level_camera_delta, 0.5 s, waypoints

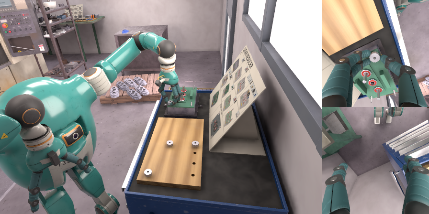R -303 460 388, 0 100 0, 59 0 80, 126, tips 0 -75 146, 12 74 147, -12 74 147. L 0 494 853, 0 100 0, -77 0 64, 21, tips 0 20 146, 12 -19 146, -12 -18 147. Base. Camera 1534, -4 52 85, 100 8 0

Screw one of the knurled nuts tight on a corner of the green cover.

R500500500 L500500498500377500505t500503500i500498500m500497500
